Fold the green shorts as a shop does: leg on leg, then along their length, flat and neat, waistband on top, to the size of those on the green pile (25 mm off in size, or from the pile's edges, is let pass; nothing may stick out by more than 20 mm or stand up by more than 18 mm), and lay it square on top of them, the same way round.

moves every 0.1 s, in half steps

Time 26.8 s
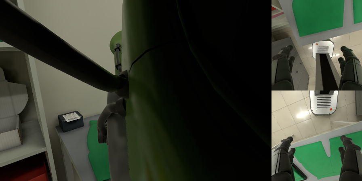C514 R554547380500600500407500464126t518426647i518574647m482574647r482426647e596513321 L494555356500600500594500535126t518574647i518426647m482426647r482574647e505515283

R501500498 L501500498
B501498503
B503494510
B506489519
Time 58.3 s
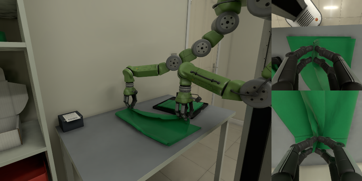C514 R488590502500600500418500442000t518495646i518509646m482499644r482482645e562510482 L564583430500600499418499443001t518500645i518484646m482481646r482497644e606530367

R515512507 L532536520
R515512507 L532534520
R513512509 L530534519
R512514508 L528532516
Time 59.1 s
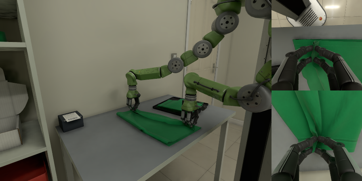C514 R493596505500600500418500442000t518495646i518509646m482499644r482482645e565514483 L574596438500600499418500443001t518500645i518484646m482481646r482497644e606534367

R506506502 L508510503
L506504502
hold
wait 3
Rt500519488i500471482m500476483r500527487 L501500498t500483489i500533483m500531485r500477483
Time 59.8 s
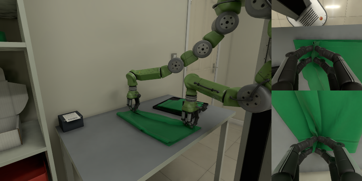C514 R493597505500600500418500442000t518495646i518509646m482499644r482482645e565514483 L575597438500600500418500443001t518500645i518484646m482481646r482497644e606534368

Rt500496498i500496496m500503498r500506497 Lt500508499i500509495m500509496r500504498
Rt500468501i500528501m500537503r500480502 L503500499t500530503i500479501m500481502r500536504
Rt500461502i500540502m500548503r500470502 L503500499t500543502i500467501m500470501r500543504
Rt500465501i500540502m500546501r500468502 Lt500537501i500464501m500468501r500545501
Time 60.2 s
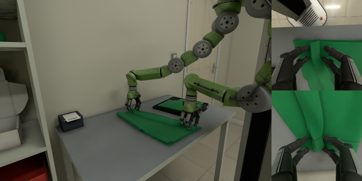C514 R493597505500600500418500442043t518469647i518527647m482525648r482469647e565514484 L575597438500600500418500443040t518527648i518471647m482469647r482523648e606534367

Ri500521499m500524499r500482500 Lt500522498i500480499m500482499r500526498
Rt500494499i500507499m500508499r500494499 Lt500508499i500493499m500494499r500512498
Rr500499500 Lm500499500
R503500499 Lr500501500
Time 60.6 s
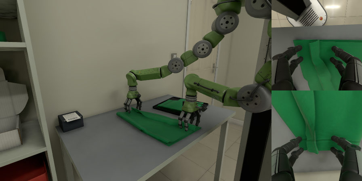C514 R493597505500600500418500442080t518452647i518548647m482548647r482452647e565514484 L575597438500600500418500443080t518548646i518452646m482452646r482548646e606534368

L503500499
R504498500 L504500500
R506498502 L506502502
R508500503 L506502502
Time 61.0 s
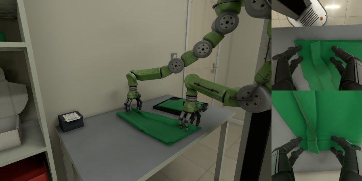C514 R494597506500600500418500442080t518452647i518548647m482548647r482452647e566515484 L576598439500600500418500443080t518548647i518452646m482452647r482548646e605535368

R508500503 L505500503
R509500501 L507500504
R512500503 L511500505
R513500506 L513500506
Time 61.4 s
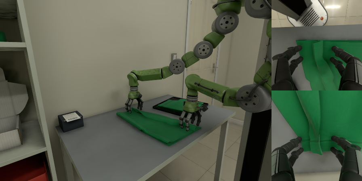C514 R496598507500600500418500442080t518452647i518548647m482548647r482452647e567516484 L578598440500600500418500443080t518548647i518452646m482452647r482548646e605535368

R513500509 L515502507
R516500508 L515502507
R516498508 L516500508
R516500508 L515500510
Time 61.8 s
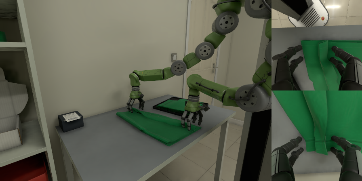C514 R499598509500600500418499442080t518452647i518548647m482548647r482452647e570519484 L581598442500600500418500443080t518548647i518452646m482452647r482548646e605535369

R515500510 L515500510
R516500508 L516500508
R518498509 L516500508
R518496509 L518498509
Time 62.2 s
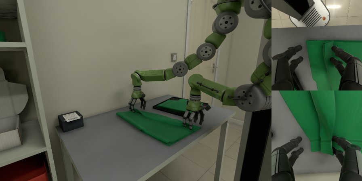C514 R502598511500600500418500442080t518452647i518548647m482548647r482452647e573521485 L584598444500600500418500443080t518548647i518452646m482452647r482548646e605535370

R519496512 L521498511
R520496510 L520498513
R519496512 L520496513
R519496512 L519494512
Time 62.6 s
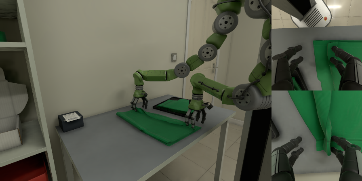C514 R506598514500600500418499442080t518452647i518548647m482548647r482452647e577523485 L588598447500600500418500443080t518548647i518452646m482452647r482548646e604535372

R518494509 L518496509
R516494508 L515496507
R515492507 L513494506
R515486507 L510488506
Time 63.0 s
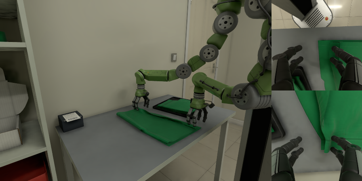C514 R509597516500600500418500442080t518452647i518548647m482548647r482452647e579524485 L591597449500600500418500443080t518548647i518452646m482452647r482548646e604535373

R513476506 L510480504
R511466505 L508474503
R511460505 L508470503
R510460504 L506470502
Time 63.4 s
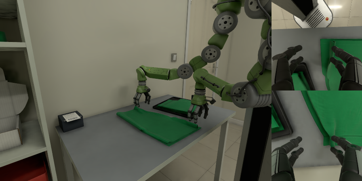C514 R511590518499600500418499442080t518452647i518548647m482548647r482452647e582524485 L592592450500600500418500443080t518548647i518452646m482452647r482548646e604534374

R506468502 L503476499
R504480500 L503484499
hold
R501496498
hold
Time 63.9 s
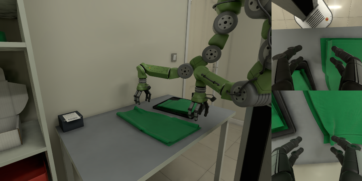C514 R512586518500600500418500442080t518452647i518548647m482548647r482452647e582524485 L593588451500600500418500443080t518548647i518452646m482452647r482548646e604533375

hold
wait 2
R492500490 L496502495
R482502484 L490506489
R473504478 L485510486
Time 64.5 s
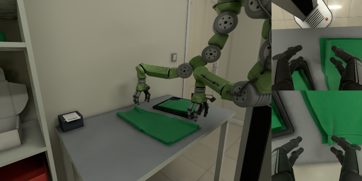C514 R510586517500600500418500442080t518452647i518548647m482548647r482452647e581523485 L591589450500600500418500443080t518548647i518452646m482452647r482548646e604533374

R470506476 L482512484500498500500
R473508478 L485512486
R480510483 L490514489
R489514491 L494516494502500501500
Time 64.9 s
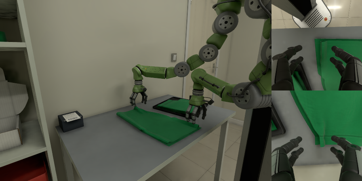C514 R504588513500600500418500442080t518452647i518548647m482548647r482452647e576521484 L588592447500600500418500442080t518548647i518452646m482452647r482548646e604534372

R499520494 L499516497
R503524499 L503516499
R504526500 L503518499
R503524499 L501516498
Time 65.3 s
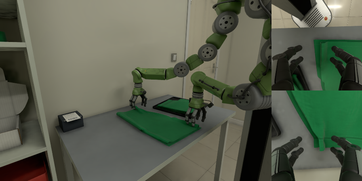C514 R504593512500600500418500442080t518452647i518548647m482548647r482452647e575521485 L588595447500600500418500442080t518548647i518452646m482452647r482548646e604535372

R503522499 L501514498
R504514500 L503510499
R510508504 L506506502
R513504506 L511504505
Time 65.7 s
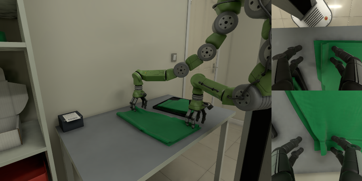C514 R504598513500600500418500442080t518452647i518548647m482548647r482452647e575522485 L588599448500600500418500442080t518548647i518452646m482452647r482548646e604535372

R516502508 L515502507
R518500509 L515500507
R518498509 L515500507
R516500508 L515500507
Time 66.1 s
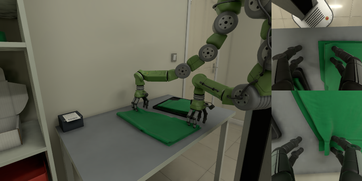C514 R507598515500600500418499442080t518452647i518548647m482548647r482452647e578524485 L591599449500600500418500442080t518548647i518452646m482452647r482548646e604536373

R513498509 L513500509
R515498510 L515500510
R516498508 L516498508
R513498506 L513498506
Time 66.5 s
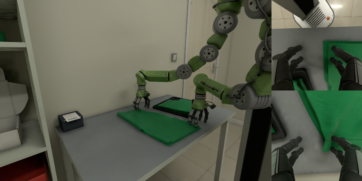C514 R510599517500600500418500442080t518452647i518548647m482548647r482452647e581525486 L594599451500600500418500442080t518548647i518452646m482452647r482548646e604536375

R510498504 L508500503
L504500500
hold
hold
hold
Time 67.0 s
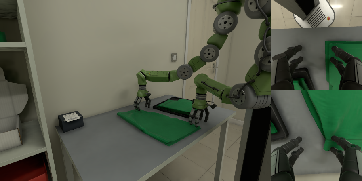C514 R512598518500600500418500442080t518452647i518548647m482548647r482452647e581525486 L595599452500600500418500442080t518548647i518452646m482452647r482548646e604536376

R502500497 L501502498
R502504497 L501506498
R503506499 L501506498
R501504498 L501506498
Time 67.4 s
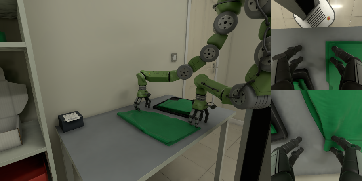C514 R512599518500600500418500442080t518452647i518548647m482548647r482452647e581525486 L595600452500600500418500442080t518548647i518452646m482452647r482548646e604536376

R501504498 L501506498
R503504499 L503508499
R504504500 L504508500r500500501
R506502502m500499500 L504508500r500499501
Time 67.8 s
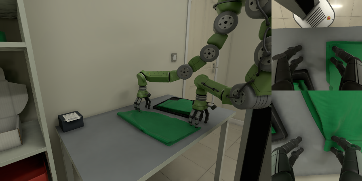C514 R512600518499600500418499442080t518452647i518548647m482549646r482452647e581525486 L595601453499600500418499442082t518549646i518452646m482452647r482549646e604536376

R508502503 L506506502
R510502504 L507506500t500497500r500497501
R508502503 L507504500
R506504502i500498500m500497500 Lt500496500r500495501
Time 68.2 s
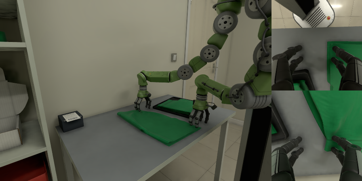C514 R513600518499600499418499442081t518452647i518549647m482550646r482452647e582526486 L596601453498600500418499442082t518550646i518452646m482452647r482552646e604536377

L504504500t500496501r500494501
Rm500496501 Li500502500m500502500r500496500
Ri500497500m500495501 Lt500494500i500508500m500508500r500492500
Lt500490500i500513500m500513500r500487500
Ri500496500
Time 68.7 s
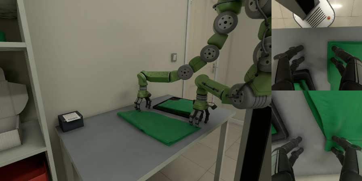C514 R513600519499600499418499442081t518452647i518549646m482550647r482452647e582526486 L596601453499600500418499442073t518547647i518458646m482458647r482549646e604536377

Rm500494500 Li500506500m500505500r500491501
Lt500494500r500494500
Lt500494500m500501500r500495500
Rm500494501
Lm500500499r500496500
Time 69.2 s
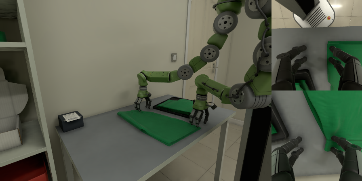C514 R513600519499600499418499442080t518452647i518548646m482548647r482452647e582526486 L596601453499600500418499442062t518542647i518464646m482464646r482543646e604536377

Ri500497501 Lm500499500r500497500
Lt500497500i500499500
hold
Lm500499500r500498500
R506496502 L504498498i500499500
R506484502 L504488498
R504470500 L499474497
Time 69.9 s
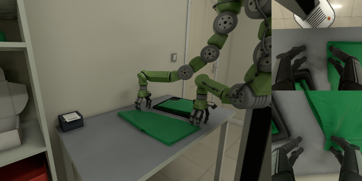C514 R513599519499600499418499442079t518452647i518547647m482546647r482452647e583526486 L596600453499600500418499442061t518540647i518463646m482463646r482542646e604536377

R501460498i500501500m500499500 L494462498
R502462497501500498500m500503500 L492464497t500504500i500494500m500494500r500501500
R500468496i500502499m500504499 L489474495t500509500i500489500m500489500r500506500
R504474493501496498500 L481478497500506500500
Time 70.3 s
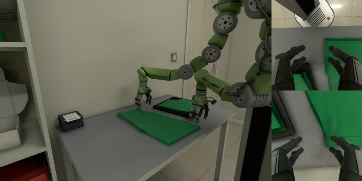C514 R513591519500600500418500442079t518452647i518547647m482546647r482452647e583525485 L594593453500600500418500442069t518543647i518458647m482458647r482543646e604534376

R507478493500490500500 L472480496500512500500m500494500
R509480489500484500500m500501500 L463482495500516500500
R512482484500480500500 L457486494498522499500
R515482481500476500500 L449486491500526500500
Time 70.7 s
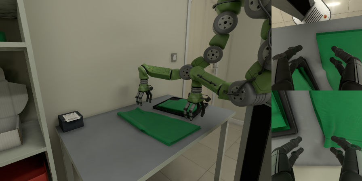C514 R515587517500600500425500434080t518452647i518548646m482548646r482452647e585526484 L586589452501600500412501453080t518548647i518452646m482452647r482547646e603533377

R518482479501470498500 L442486491500530500500
R521484475501468498500 L437486491499532502500
R520486472500468500500 L434488491499534502500
R523488472500466500500 L434490491499536502500
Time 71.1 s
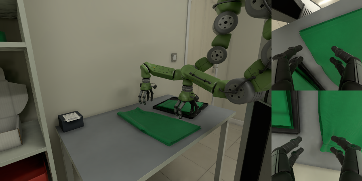C514 R519584512500600501443500418080t518452647i518548646m482548647r482452647e590527481 L572586451501600500403501475080t518548647i518452646m482452647r482547646e601531380

R523490472500464500500 L434490491500538500500
R523492472500466500500 L434492491500538500500
R524492470500466500500 L436494492501536503500
R524494470501468498500 L442496491501534503500
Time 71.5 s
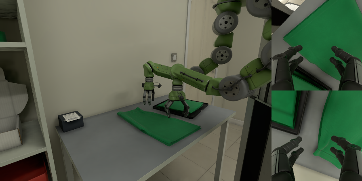C514 R524582506499600501467500406080t518452647i518548646m482548647r482452647e596529477 L558585449501600500400501504080t518548647i518452646m482452647r482547646e596529383

R524496473501470498500 L446496492499532502500
R524498470498472499500 L449496494500528500500
R524500470498472499500 L452498493502526501500
R525500471500472500500 L455500493501528503500
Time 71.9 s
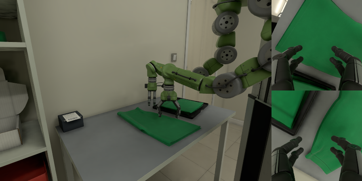C514 R529582500500600501489501401080t518452647i518548646m482548647r482452647e601530474 L546584448501600500403502526080t518548647i518452646m482452647r482547646e591527387

R528500468500472500500 L457500494499528502500
R529502466501474498500 L456498495500526500500
R529502466501474498500 L457500494500526500500
R528502463500472500500 L455500493499526502500
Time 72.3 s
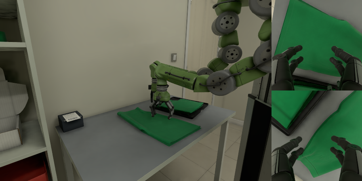C514 R534582494500600501507501400080t518452647i518548646m482548647r482452647e608531470 L537584447502600499410502543080t518548647i518452646m482452647r482547646e586525390

R529504462500472500500 L457500494501526503500
R532504461500472500500 L457500494502526501500
R535506460500474500500 L458502495500526500500
R535506460500474500500 L459502493500526500500
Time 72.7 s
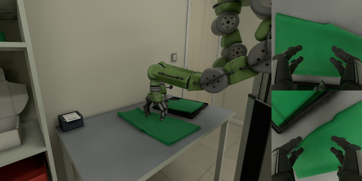C514 R542583484499600502531502405080t518452647i518548646m482548647r482452647e617532467 L526585446501600499422502563080t518548647i518452646m482452647r482547646e580523393

R533508459498472499500 L459502493500526500500
R534510458498472499500 L461504494499526502500
R535512456500472500500 L463506495501526503500
R531510463500476500500 L469504497502522501500
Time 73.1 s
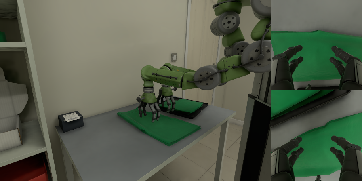C514 R549585475499600501550502414080t518452647i518548646m482548647r482452647e626532465 L517586445501600498436502577080t518548647i518452646m482452647r482547646e574521395

R524506473500484500500 L477502495500516500500
R514504485500492500500 L488500497500508500500
Le497492501
R501498498
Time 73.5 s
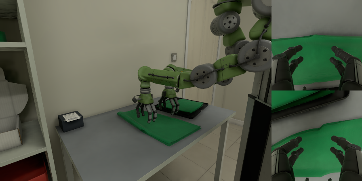C514 R552587472499600502557502418080t518452647i518548646m482548647r482452647e629532465 L513587444501600498442502582080t518548647i518452646m482452647r482547646e572519396

R501498498
hold
hold
R501506498 L501506498
